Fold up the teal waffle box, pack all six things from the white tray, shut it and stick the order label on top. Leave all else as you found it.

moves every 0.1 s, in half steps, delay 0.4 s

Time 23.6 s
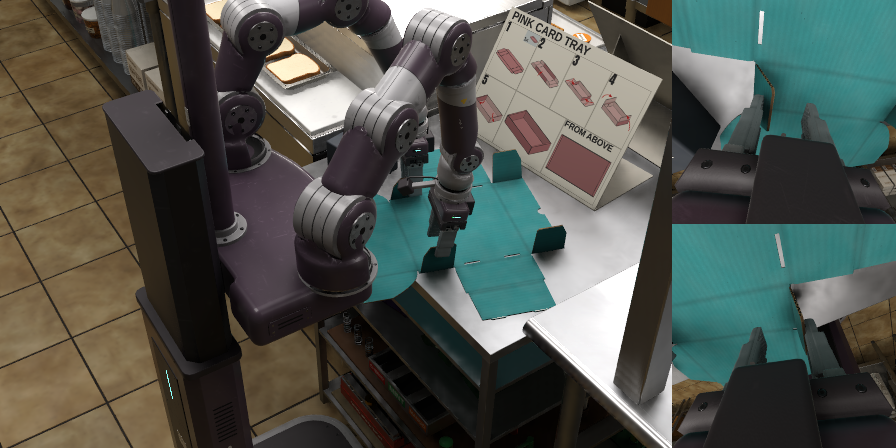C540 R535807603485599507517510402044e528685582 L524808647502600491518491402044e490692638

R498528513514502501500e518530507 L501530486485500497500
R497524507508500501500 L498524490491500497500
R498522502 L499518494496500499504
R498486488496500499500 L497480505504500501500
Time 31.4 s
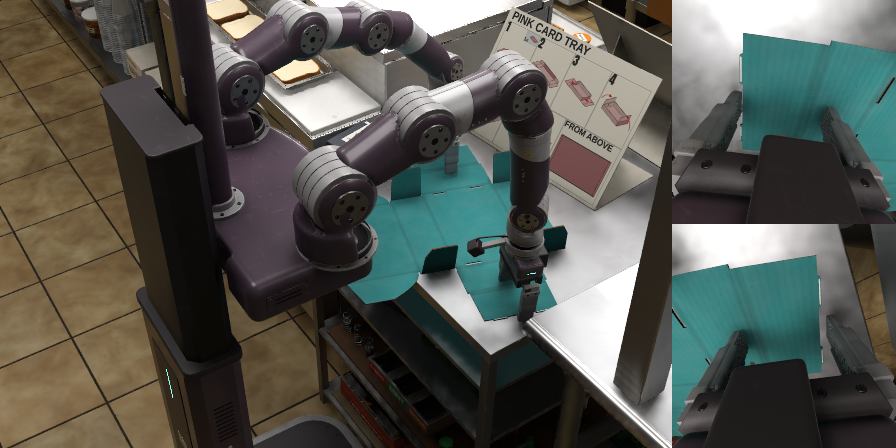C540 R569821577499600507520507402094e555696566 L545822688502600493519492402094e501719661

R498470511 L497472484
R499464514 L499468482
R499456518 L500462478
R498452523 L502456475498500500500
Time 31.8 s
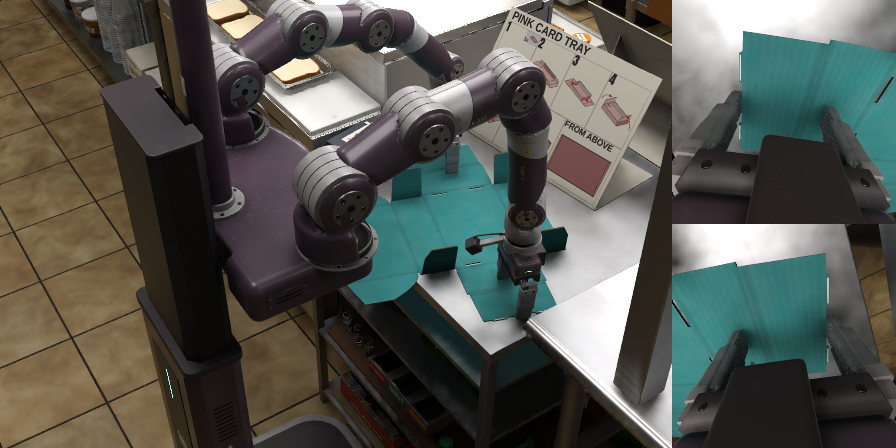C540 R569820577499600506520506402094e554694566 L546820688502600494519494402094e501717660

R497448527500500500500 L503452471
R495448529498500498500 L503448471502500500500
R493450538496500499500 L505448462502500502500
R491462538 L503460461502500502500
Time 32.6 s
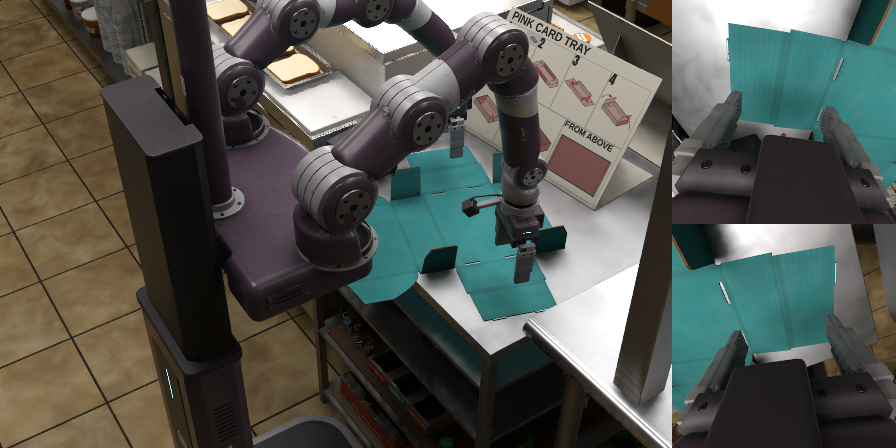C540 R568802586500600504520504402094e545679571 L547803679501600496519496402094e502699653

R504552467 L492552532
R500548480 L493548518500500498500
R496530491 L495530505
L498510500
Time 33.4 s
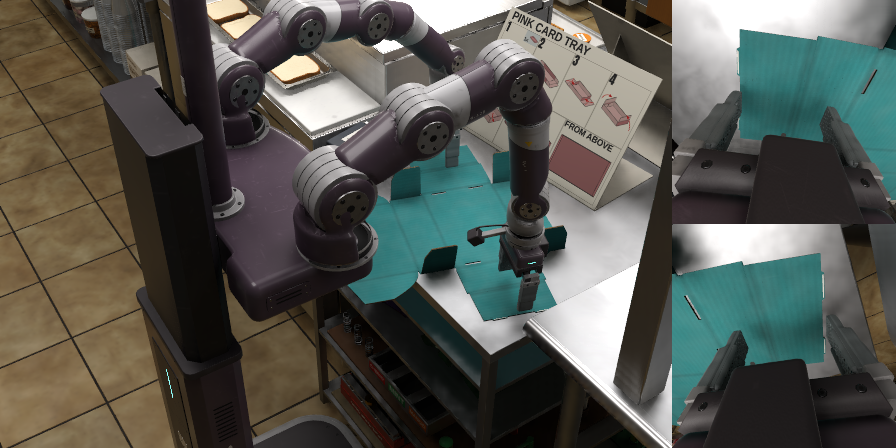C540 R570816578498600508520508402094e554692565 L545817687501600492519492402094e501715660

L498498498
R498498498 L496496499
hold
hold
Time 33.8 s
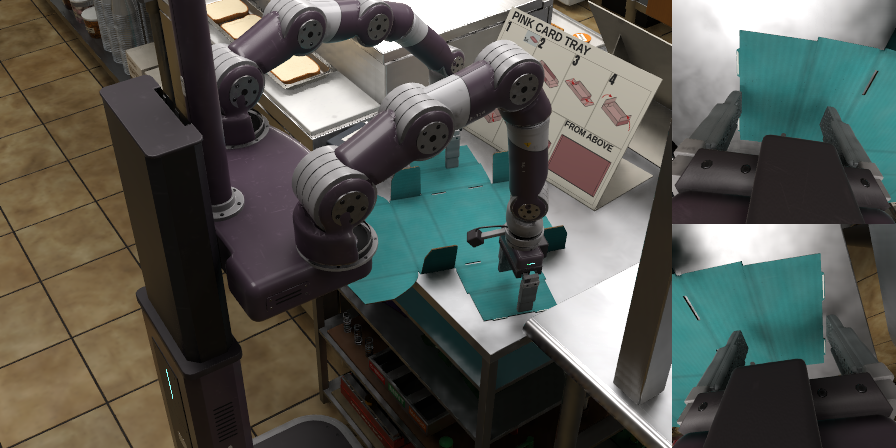C540 R570817578498600508520508402094e554692565 L546817688502600492519492402094e501715660

hold
R501500492 L496502513
R501502486 L496508523
R502512489 L497518519
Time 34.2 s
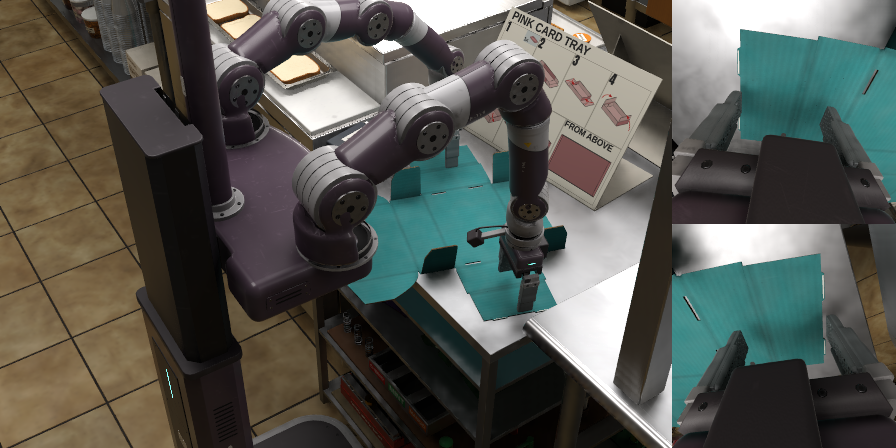C540 R570816578498600508520508402094e554692565 L545817688502600492519492402094e501714660

R500522498 L499524504
R496524501 L499522496
R496516503 L499516494
R497506507 L501506492
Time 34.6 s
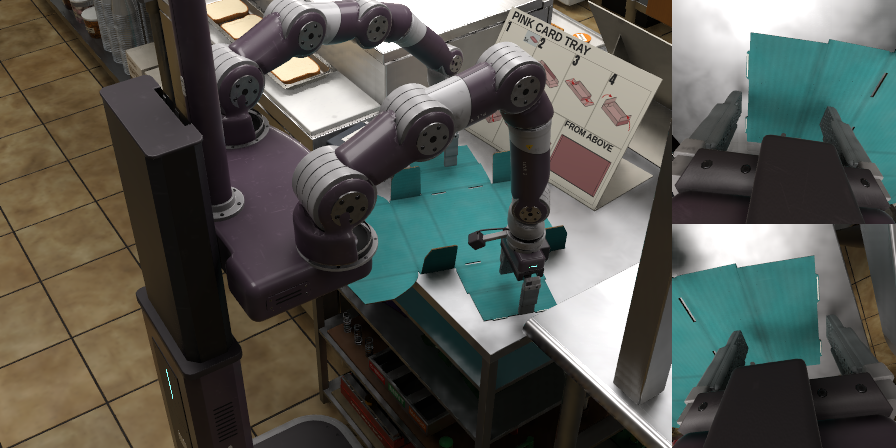C540 R570818576498600508520508402094e554693564 L545819691502600492519492402094e501718662

R496502509 L499506486
R496502513 L501506484
R499502514 L501504484
R500502512 L499504486
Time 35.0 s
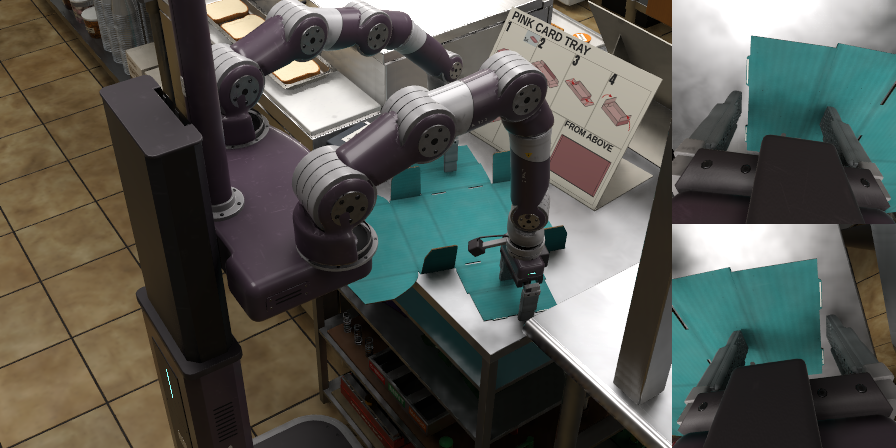C540 R570821576499600508520508402094e555696565 L545822691502600493519493402094e501721662

hold
L498504490
hold
hold
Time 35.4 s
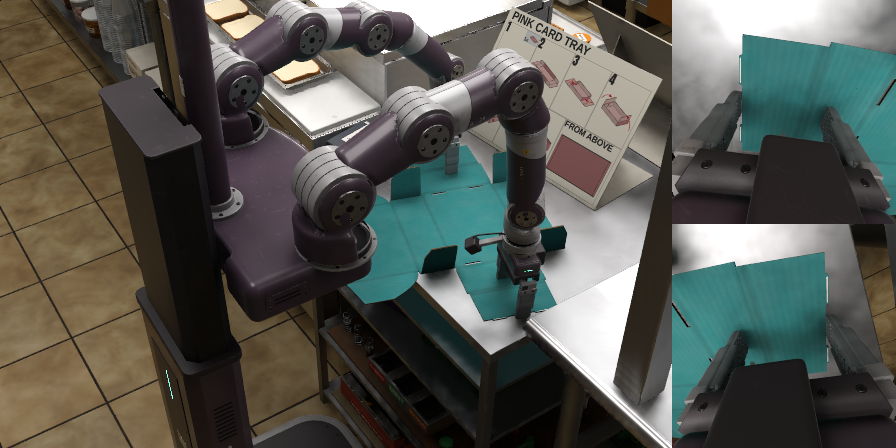C540 R569821578499600506520506402094e554696567 L546822689501600494519494402094e502720661

R503498508 L498498490
R503494508 L498492490
R503488508504500501500 L498486490
R503482508 L496484489
R501478508 L496480489
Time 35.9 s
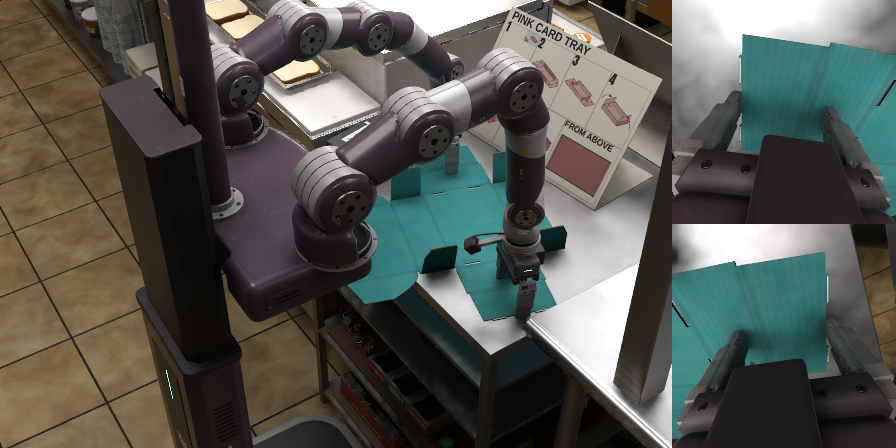C540 R569821578499600506520506402094e554696567 L546822689502600494519494402094e502720661

R501476508 L496478487
R500472510 L498476486
R500470512 L499474484
R501470516 L499472482
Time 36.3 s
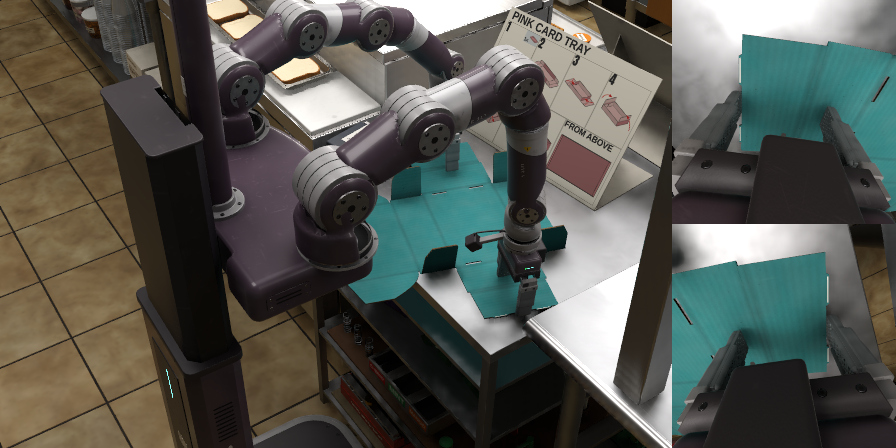C540 R569819578499600507520507402094e554695567 L546819689502600494519494402094e501718661

R500474512 L499478484
R504494499 L496500499
R505518481 L495518519
R504532475 L494532521
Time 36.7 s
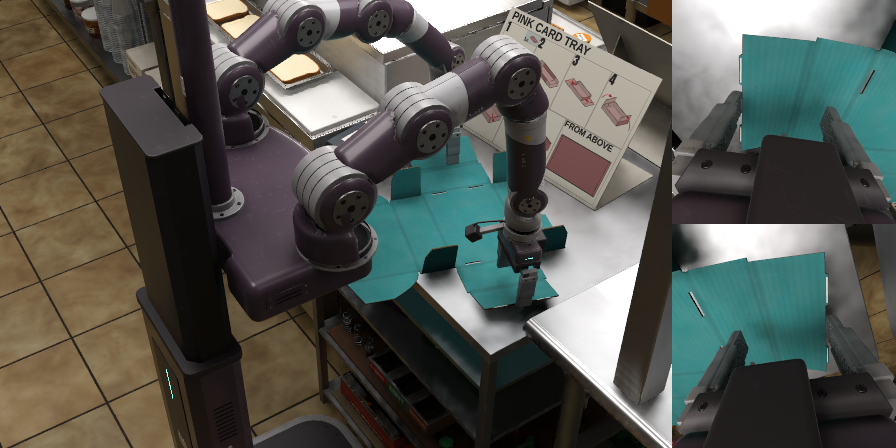C540 R569813579499600507520507402094e552689567 L546813687502600494519494402094e501711660

R502532479 L495532517
R500520488 L496520509
L496506503
hold
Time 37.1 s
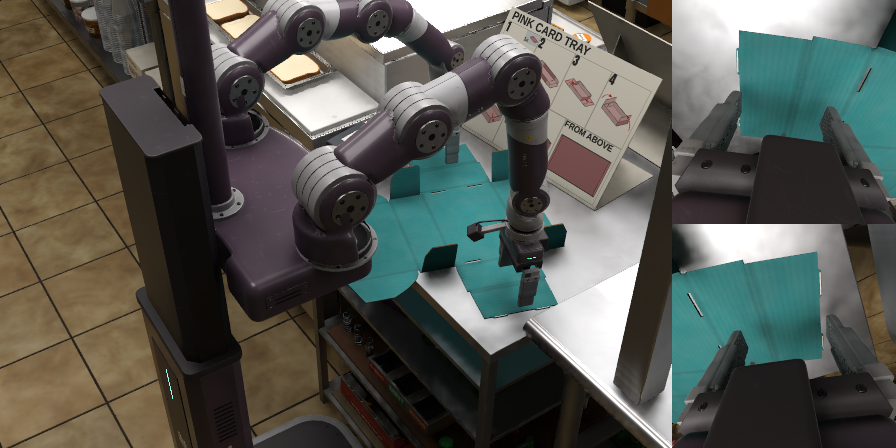C540 R570815578498600508520508402094e553690566 L545815689502600492519492402094e501713660

R498498498
R498500498
R496504503 L498502502
R495508507 L497506507
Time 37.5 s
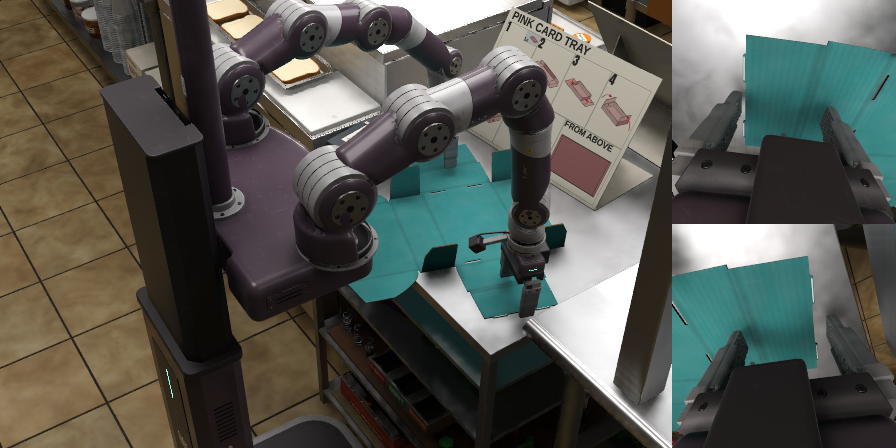C540 R570819576499600508520508402094e555694564 L545819691502600492519492402094e501718662

R496510509 L497512505
R497512507 L500516498
R497508507 L501510492
R497502507 L500502488
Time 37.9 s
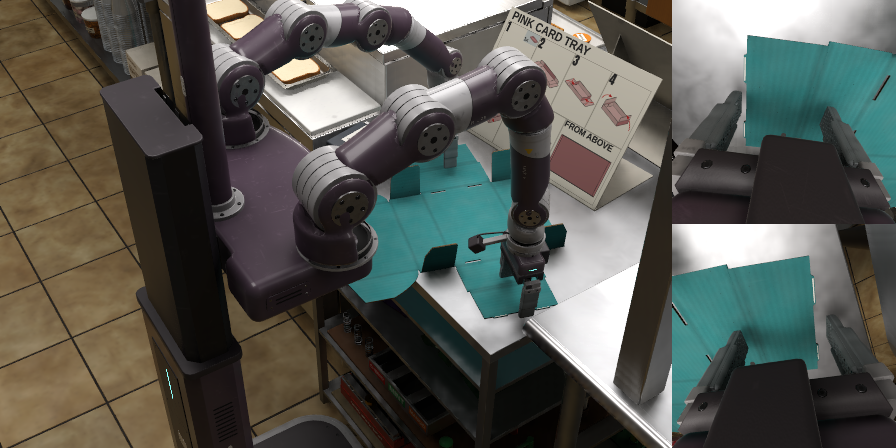C540 R570820577498600508520508402094e555695565 L545820692502600492519492402094e501719662

R496502511 L499502484
R496502513 L499502484
R500502512 L500502490
hold
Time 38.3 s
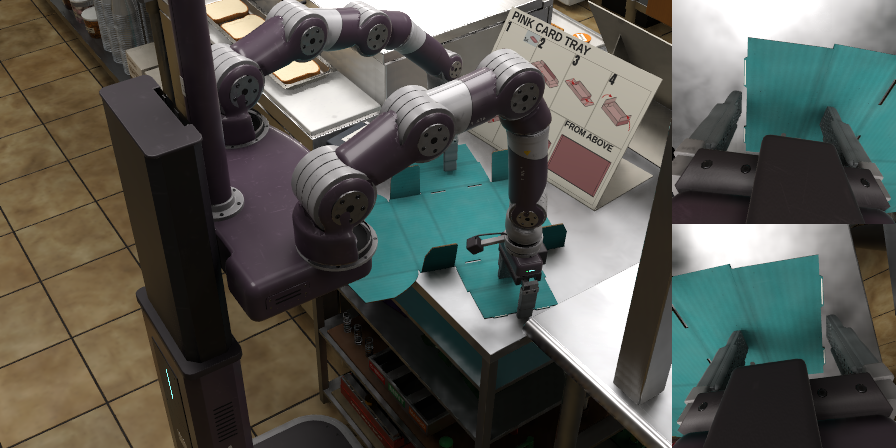C540 R570821578499600507520507402094e554696567 L545822691502600493519493402094e501721662

hold
R501498508 L499496492
R503494508 L498492490
R503488508 L498486490
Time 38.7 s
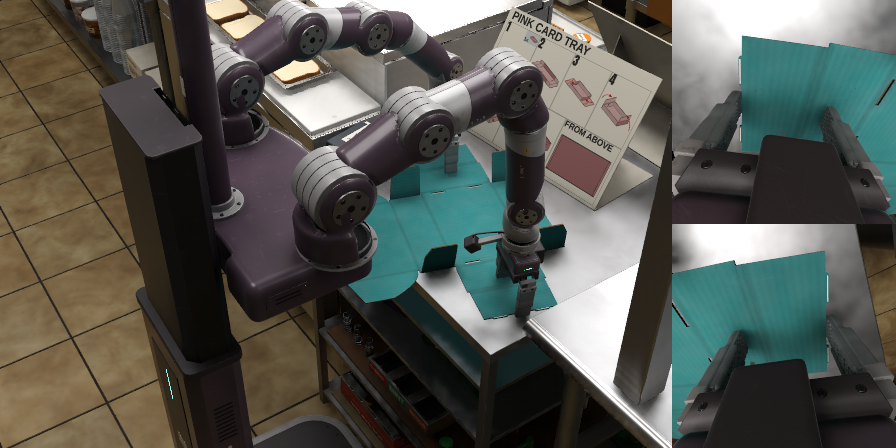C540 R569821579499600506520506402094e554696568 L545822690502600494519494402094e501720661

R503482508 L498484488
R501478508 L498482488
R501478508 L498482488
R501484508 L496488489
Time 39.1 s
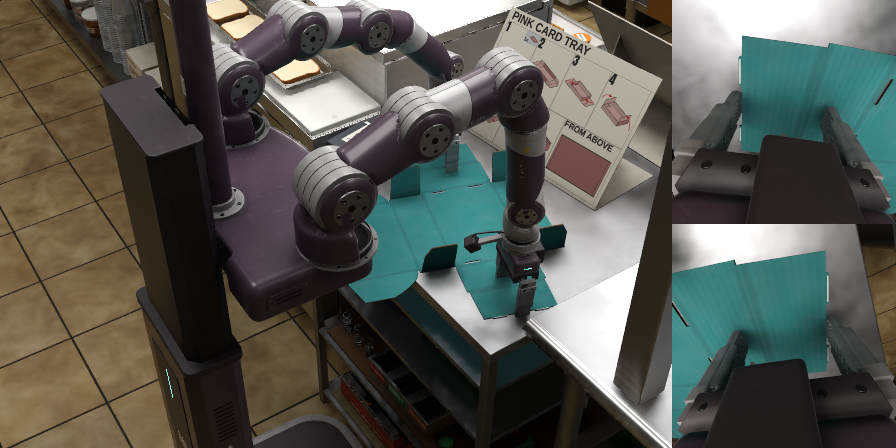C540 R569821579499600506520506402094e554696568 L546820690502600494519494402094e501719661

hold
hold
hold
hold
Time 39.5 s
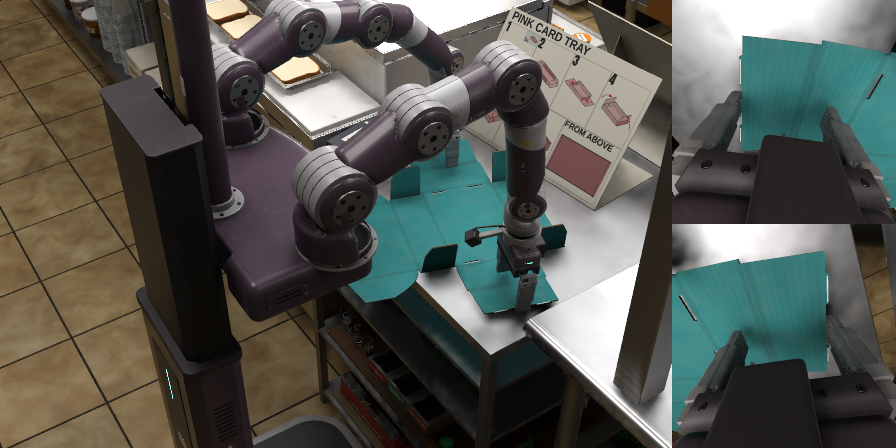C540 R569817579499600507520507402094e553692567 L546817689502600494519494402094e501715661

R502486510 L498490488
R500474512 L499478486
R499468516 L499472482
R499468516 L498470480
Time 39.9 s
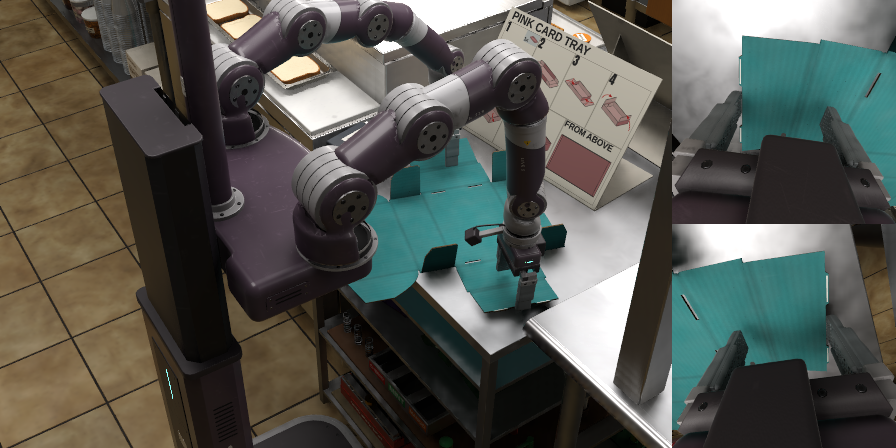C540 R569817579499600507520507402094e553692567 L546817689502600494519494402094e501715661

R499470516 L501470484
R498472513 L502470487
R498474511 L499474486
R496478511 L499476486
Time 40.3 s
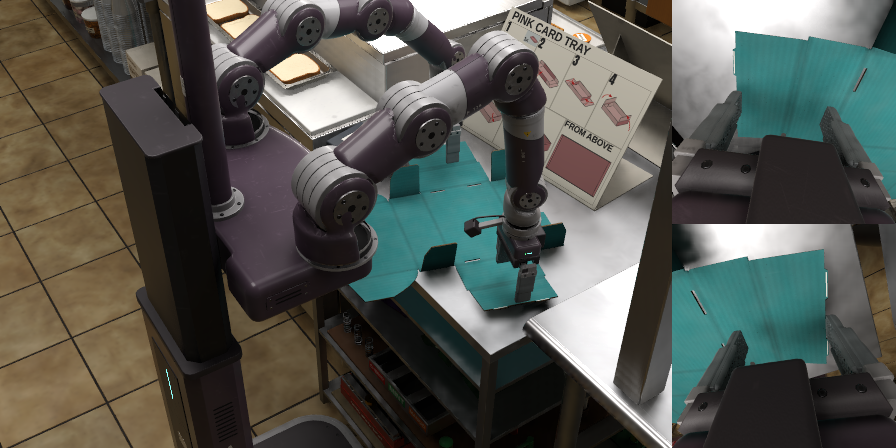C540 R569812582499600507520507402094e551688568 L546812687502600493519493402094e501710659

R495486507
L497494496
hold
hold
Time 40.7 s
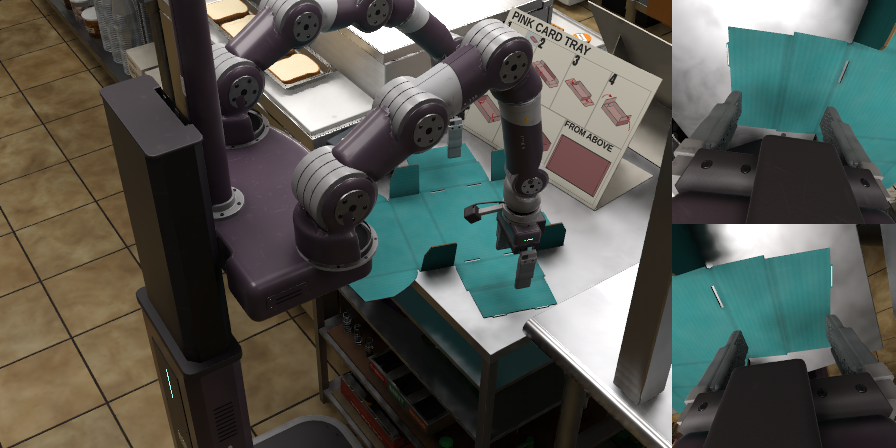C540 R568807584499600507520508402094e548683569 L546807684502600493519493402094e501705658

hold
hold
hold
R498496498
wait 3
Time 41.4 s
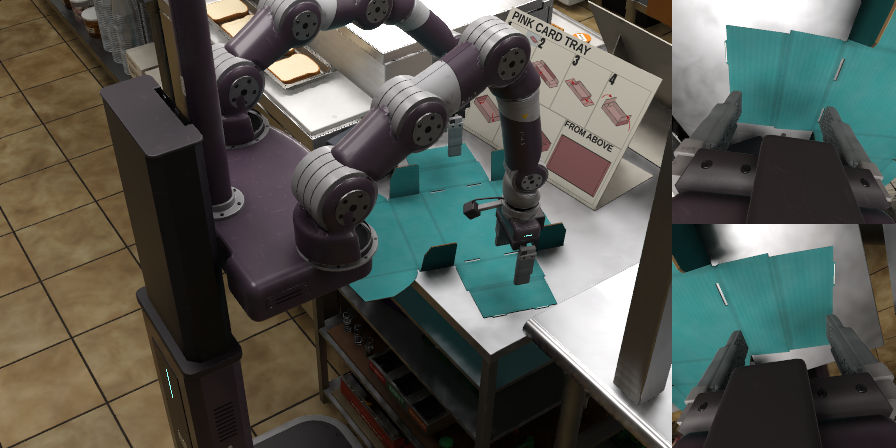C540 R568806585499600508520508402094e548683569 L546806684502600492519492402094e501704658

R502526477 L494526525
R505552460 L490552548
R503562463 L492562544
R502554477 L495554527
R498540488 L496540509
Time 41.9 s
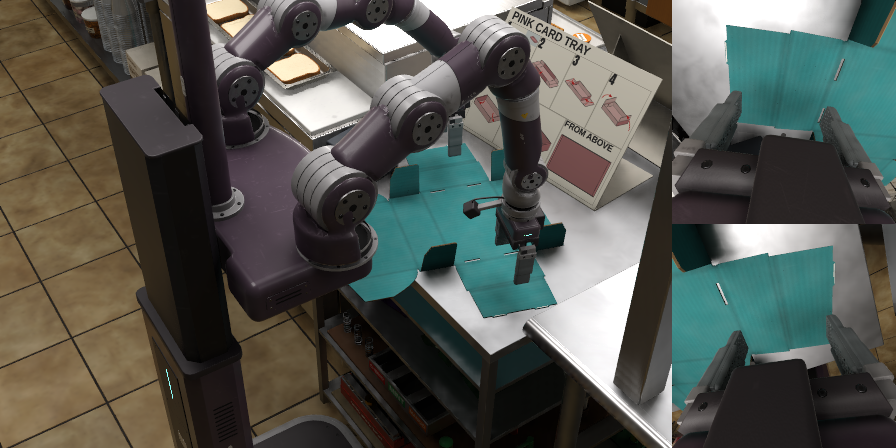C540 R568806585499600508520508402094e548683569 L546806684502600492519492402094e501704658

R497524496 L496526499
R496514503 L499514494
R495508507 L500510490
R496504509 L502504487
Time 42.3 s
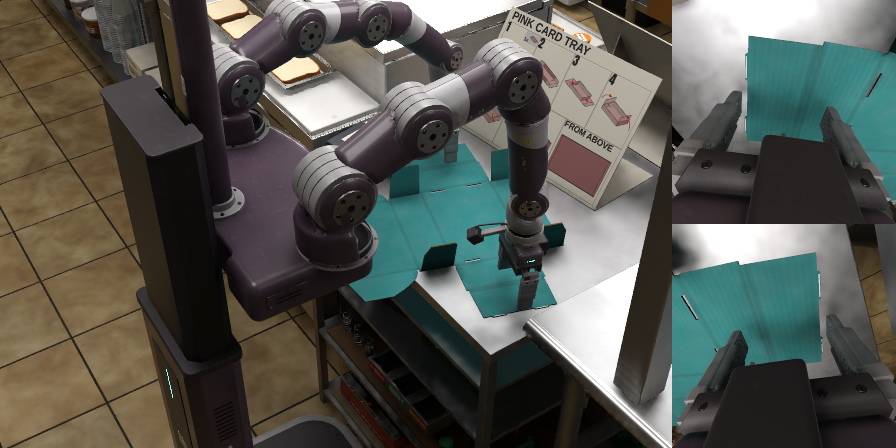C540 R570818578498600508520508402094e554694566 L545819693501600492519492402094e500720663

R496506513 L501506486
R498510511 L500510490
R500516510 L499514492
L499516492
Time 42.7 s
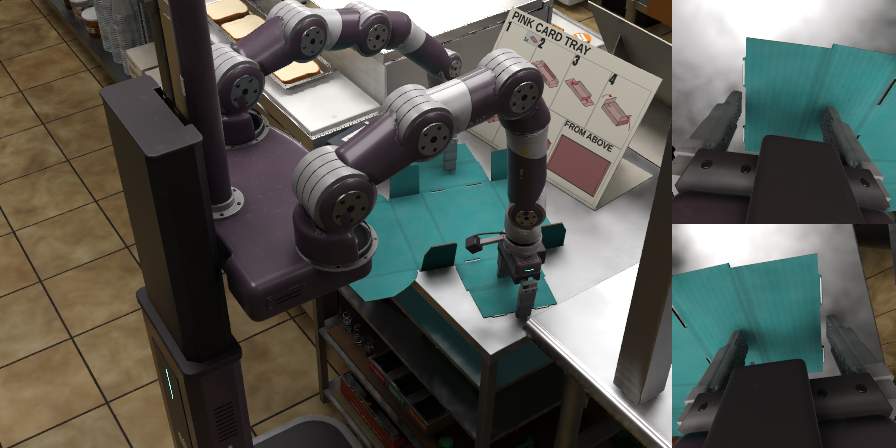C540 R569821579499600507520507402094e554696567 L545822692502600493519493402094e501721662

hold
hold
R502508512 L499506492
R502500512 L498498490
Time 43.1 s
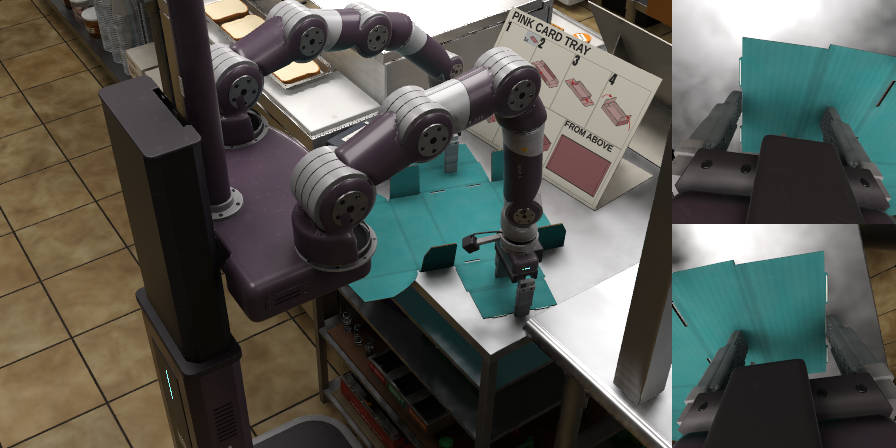C540 R569821579501600505521505402094e554696569 L545822691501600495519495402094e501722661

R502492512 L498492490
R502484512 L498484490
R504474511 L496476491
R504472511 L496474487
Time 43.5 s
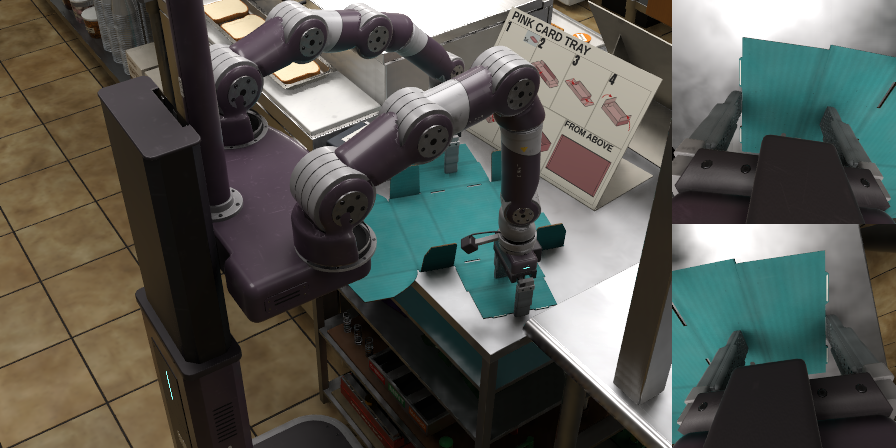C540 R569822579501600505521504402094e553696569 L545822691501600495519495402094e502721661

R504482509
L498496488
hold
hold
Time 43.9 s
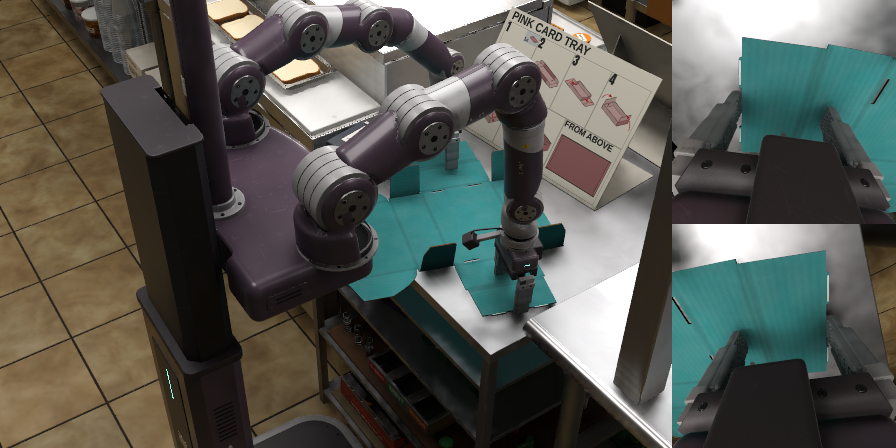C540 R568819580499600506520506402094e553693568 L545819691502600494519494402094e501717661

R502488510 L498494488
R500478512 L499488484
R499474516 L499484482
R499476516 L498484480
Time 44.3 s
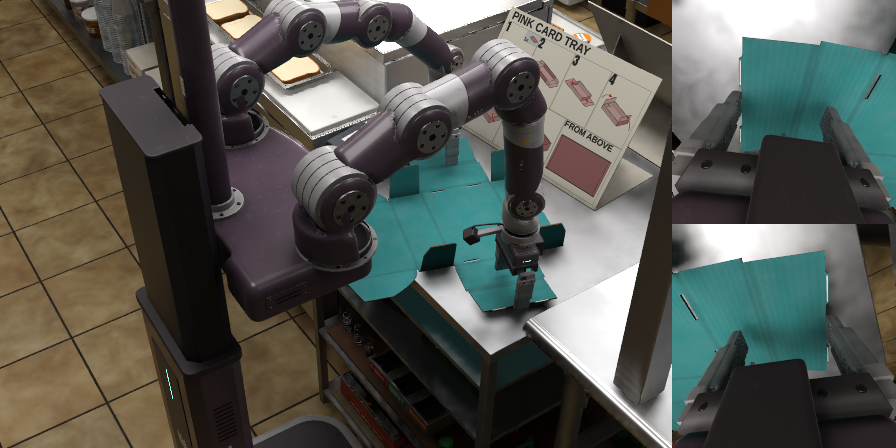C540 R568817580499600506520507402094e553693568 L545817690502600494519494402094e501716661

R499478518 L498482478
R500482520 L498486478
R501488516 L499492482
hold
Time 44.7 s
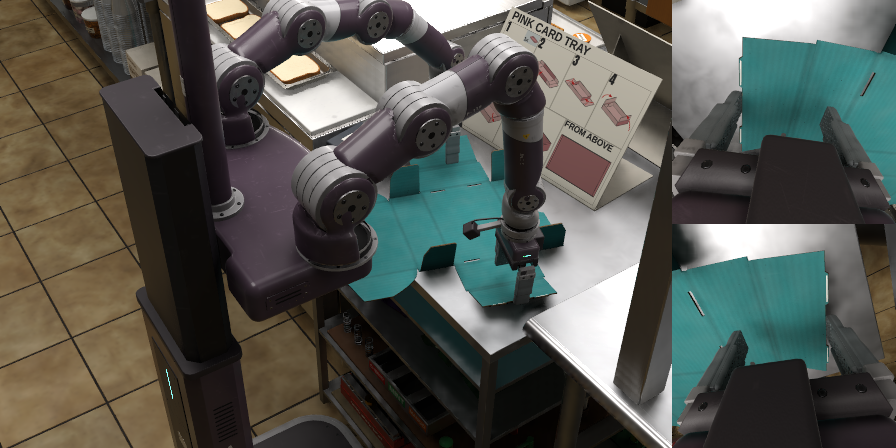C540 R568814581499600506520506402094e551689569 L546814689502600495519494402094e501712660

hold
L498498498
hold
hold
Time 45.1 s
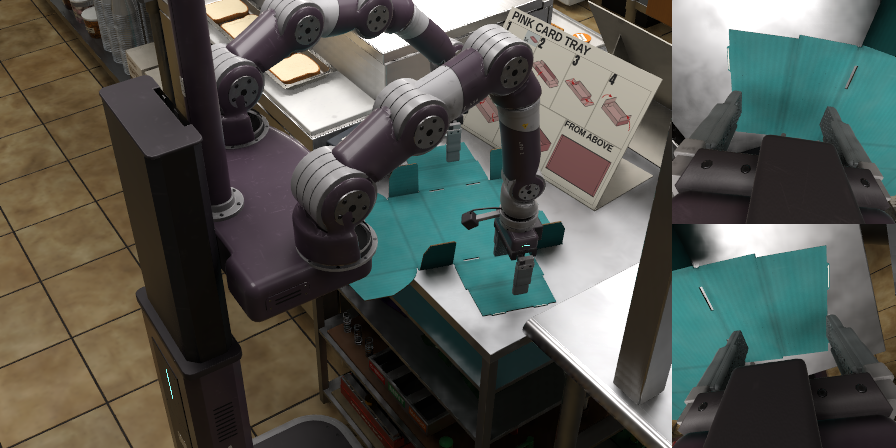C540 R568811584499600507520507402094e550687569 L546812686501600493519493402094e501710659

R501512486 L493510519500498500500
R504526475 L489522541500496500500
R503536473 L490534536
R501538482 L494538523
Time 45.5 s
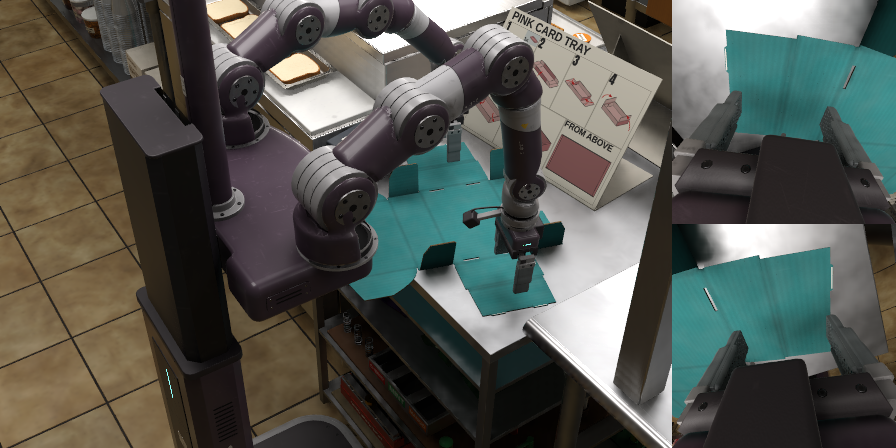C540 R568811584499600508520508402094e550687569 L546812686502600492519492402094e501710659

R498532488498500500500 L496532509502500500500
R497522496 L496522499
R496514503 L499514492502500500500
R495510507 L500510490
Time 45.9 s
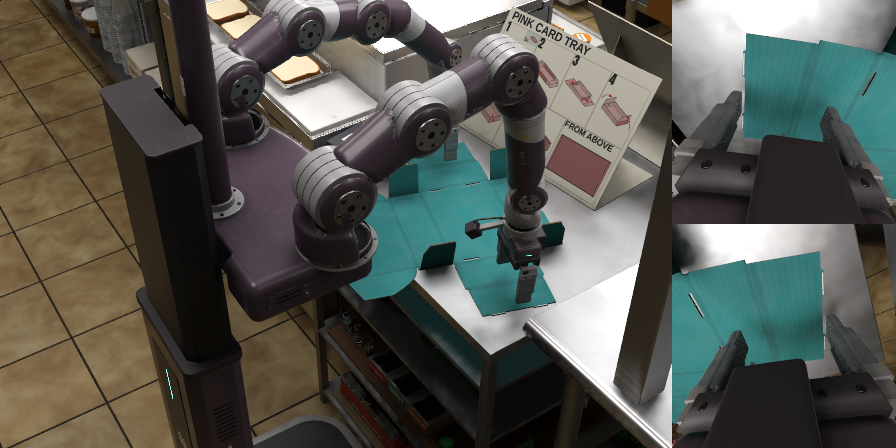C540 R569817580498600508520508402094e553693567 L545817693501600492521492402094e500719663

R496506509 L502506489
R496506511 L501508486
R498506513 L501508486
R498506513502500502500 L499506486
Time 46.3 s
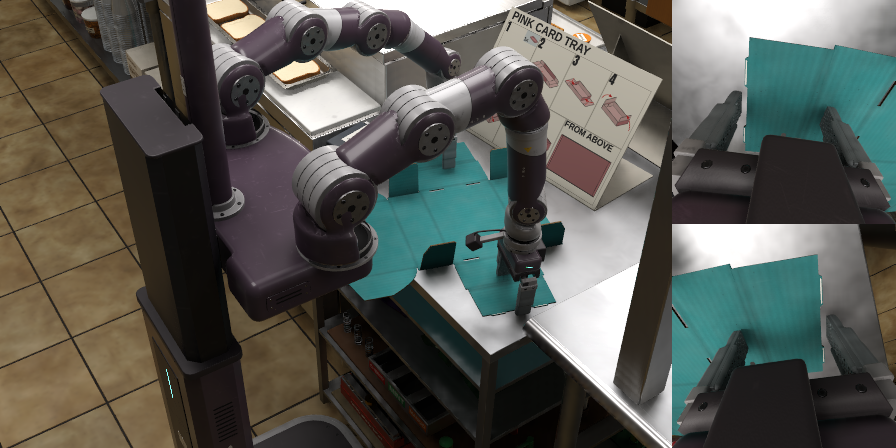C540 R569821580498600507520507402094e554696568 L544822693501600493521493402094e500722663

L500506488
R502504510
R502496510 L498498490496500499500
R502488510503502504500 L498492490498500500500
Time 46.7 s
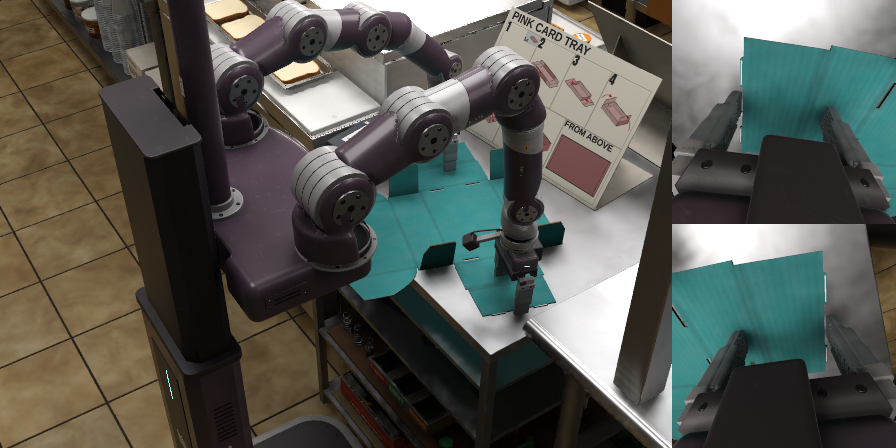C540 R568821580499600505521505402094e553696570 L545822692501600495521495402094e501721662

R502482512500502502500 L498488490500500500500
R502478512498500498500 L498484488504500501500
R500482510496500499500 L498486488506500501500
R500486512494500499500 L500490488506500501500
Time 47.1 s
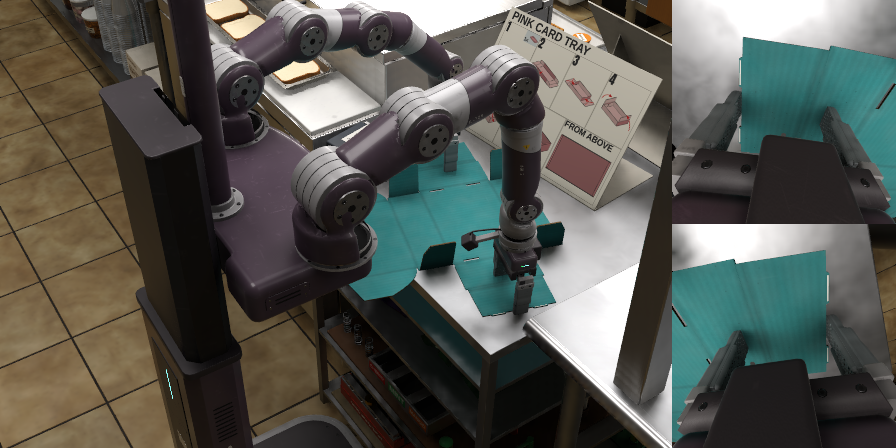C540 R568821581499600504521504402094e553696570 L545822692501600496521495402094e501720662

R500490512489500498500 L500492488509500503500
R500492512487500498500 L500492488511500504500
R496494511485500497500 L498494486515500505500
R496494511483500495500 L499496486519500505500
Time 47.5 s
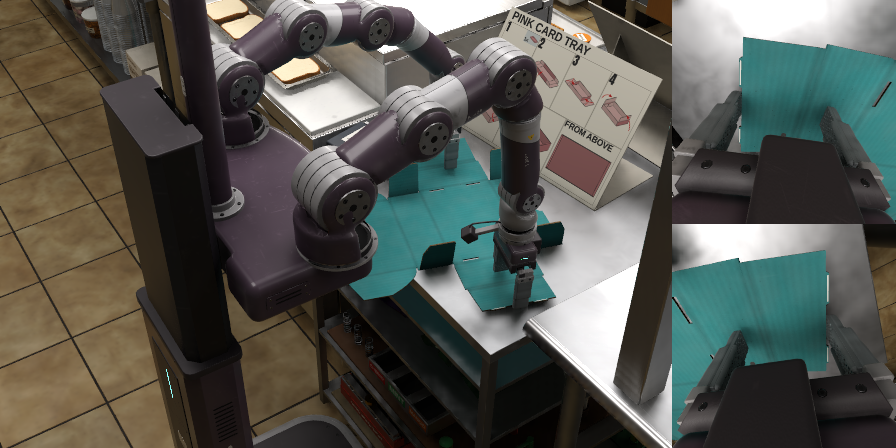C540 R568818581500600499521499402094e551693572 L545819692500600502521502402094e502716659

R496494511481498495500 L499496484519500505500
R496494511481498495500 L499496484519500505500
R496496511483500495500 L499496484517502505500
R496496511487500496500 L499498484515500503500
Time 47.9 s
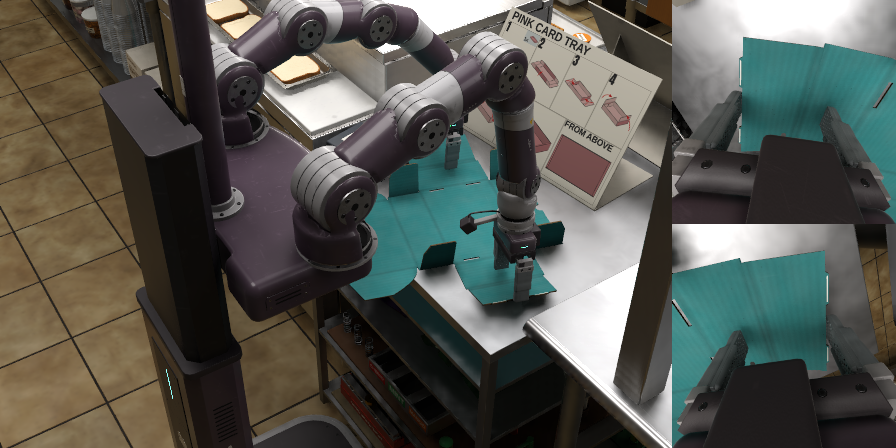C540 R569816582502599486520486403094e548694578 L545817691497599514521515403094e504713655

R498498511493500497500
hold
L496504491496502501500
hold
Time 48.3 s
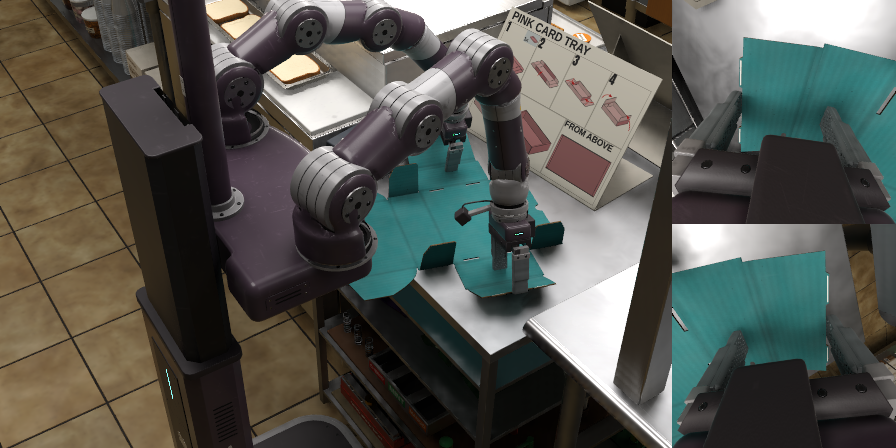C540 R568815583506595469519469407094e544696584 L545816690494595530520531407094e506712649

hold
R498504502519498503500 L497504494483500497500
R500508498532498507500 L496506499469500495500
R502508498538500507500 L496510503462500495500
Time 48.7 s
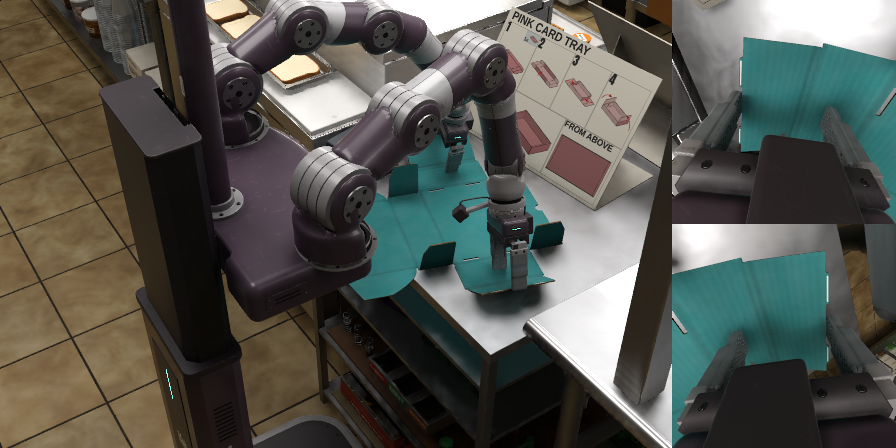C540 R568815583507594466519466408094e543697585 L545816690493594533519534408094e506712648

R502506498536502506500 L497512505464500492500
R503506495529500505500 L497512505470500493500
R504508491523500502500 L497510507479500496500
R504512487517500503500 L496512509483500497500
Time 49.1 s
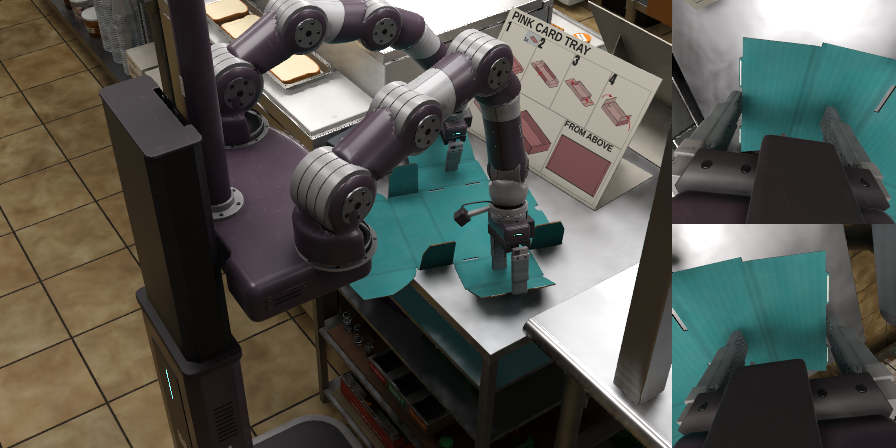C540 R568816582504598479520479404094e547694579 L545816690495598521520521404094e504712654

R501514484513500502500 L496512511487500496500
R502510487511500502500 L497510507489500496500
R501506492511500502500 L496506503489500496500
hold
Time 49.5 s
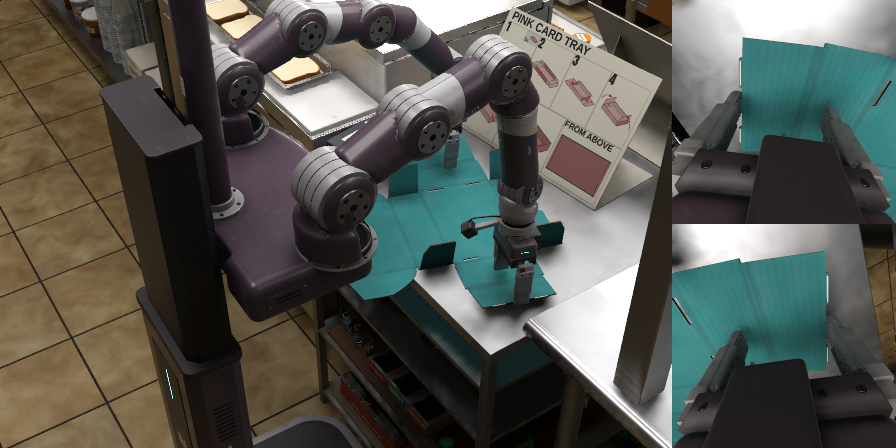C540 R569818581500600499521499402094e552694571 L545819692499600501520501402094e502717661

L498500500
hold
hold
R496502503500502498500 L497500496
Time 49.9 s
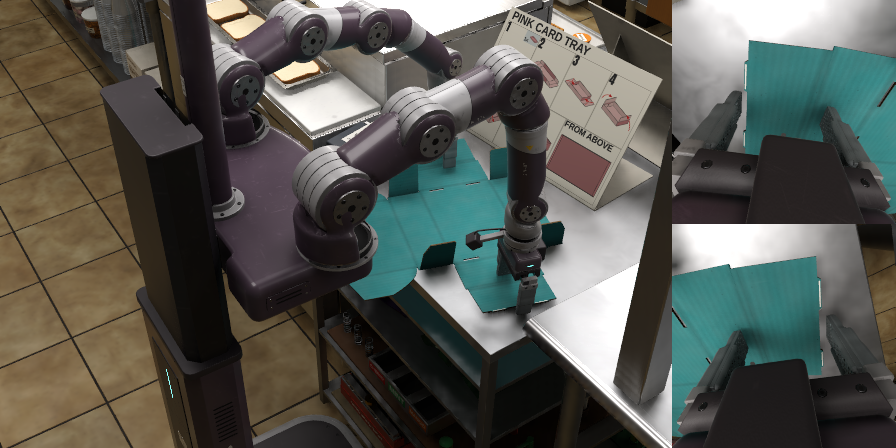C540 R569821579498600507521508402094e554696567 L544821694501600493520492402094e500721664

R495504507 L499502492500498500500
R494504509 L500500488
R496500511 L499498484
R498490511 L499490486
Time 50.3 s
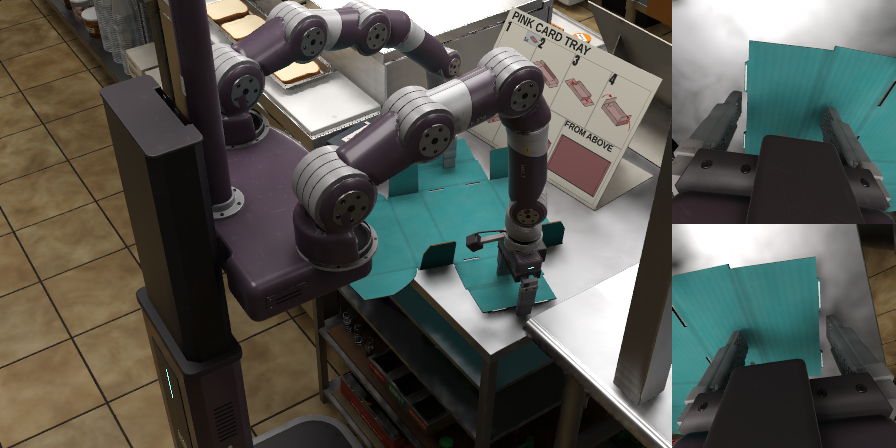C540 R570821579498600508521508402094e554696567 L544821694501600493520492402094e500721664

R497480509 L500478490
R498470511 L500470490
R498466511 L500466488
R497460515 L501460484
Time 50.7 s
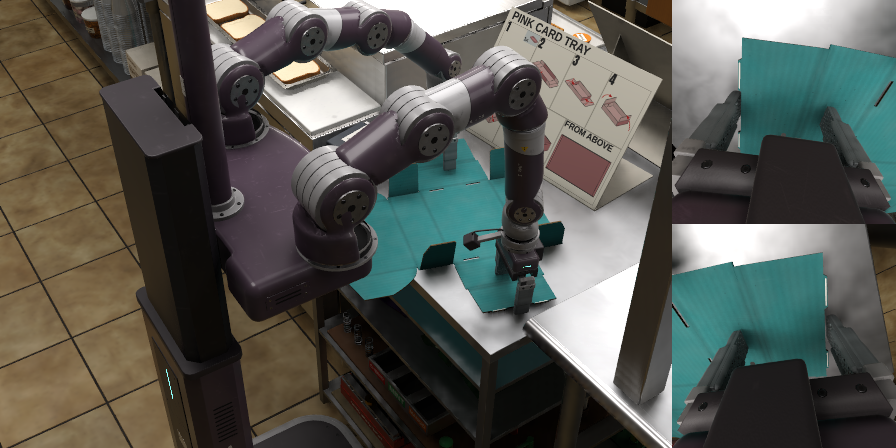C540 R569821581499600507520507402094e554696569 L545822692501600493521493403094e501721663

R497454519 L500456480500502500500
R496450523498500500500 L502452475502500500500
R495452527 L503452471502500502500
R493458532498500498500 L504458467502500502500
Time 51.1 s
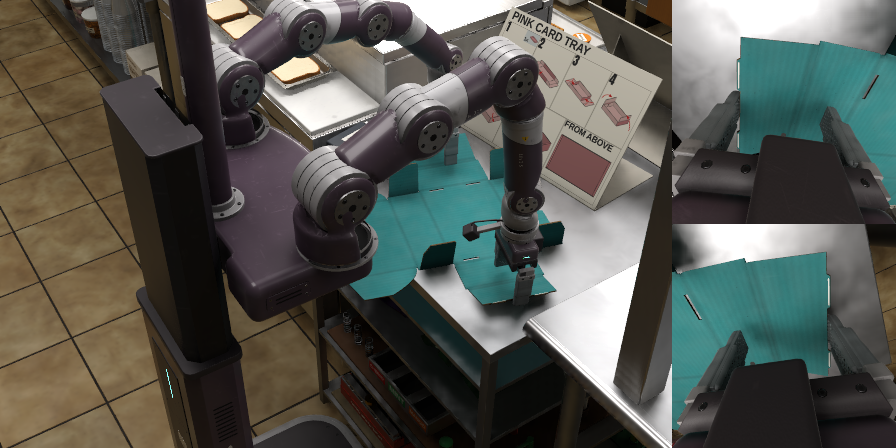C540 R568815583499600507520507402094e551690570 L545815690502600493521493403094e501713661

R493466532 L504466465
R494480521500500500500 L502480475
hold
hold
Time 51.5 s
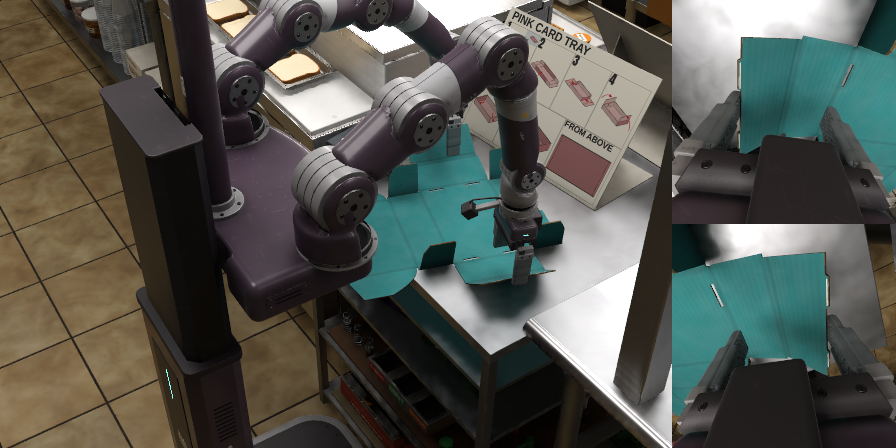C540 R567805587499600505520505402094e546682572 L546806686501600495521495402094e501703657

hold
hold
R497486515 L501486482
R493474530 L504474467
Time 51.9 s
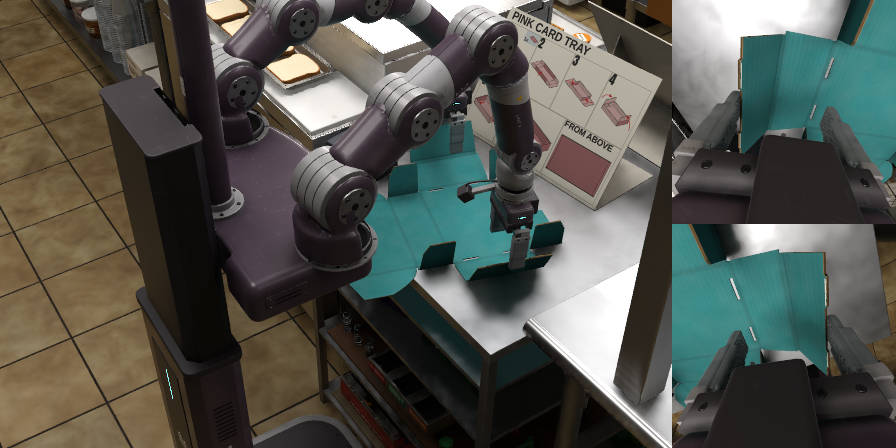C540 R567802591499600504520504402094e544680573 L547802682501600496521496402094e501700655

R492468536 L505468462
R492472534 L505470462
R492474536 L506474464
R493480530 L505480469
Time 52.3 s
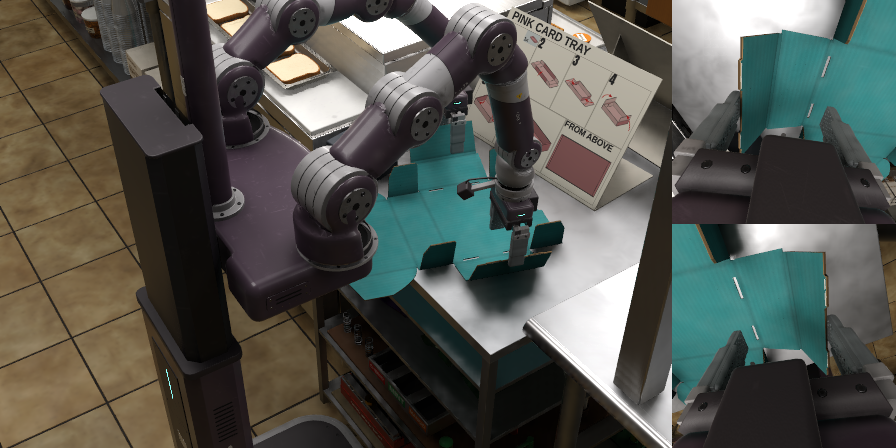C540 R566800594500600504520504402094e542679574 L547800679501600496521496402094e501697654

R499498496 L498498502
R507518462 L490518536
R510536443 L488536555
R509548439502500500500 L488546559
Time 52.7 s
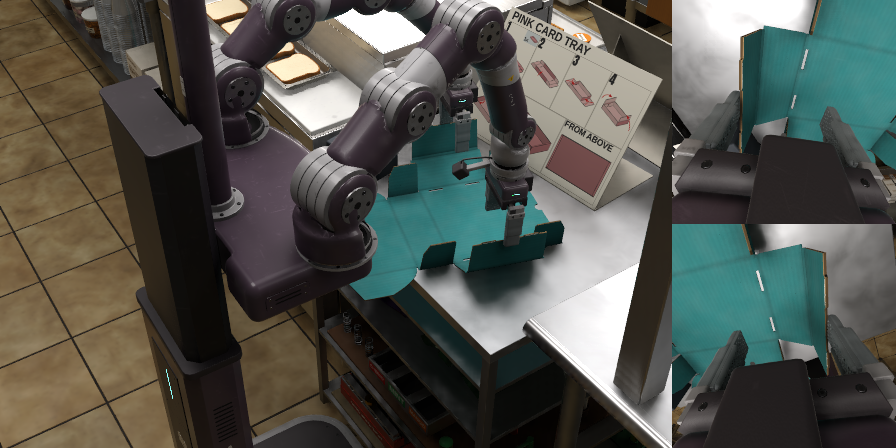C540 R565795600500600504520504402094e539676576 L549795673501600496521496402094e502693650

R508554442 L488554555498500498500
R509556448502500500500 L488558549
R506556456502500500500 L489558543
R505552462502500500500 L492552536500500498500
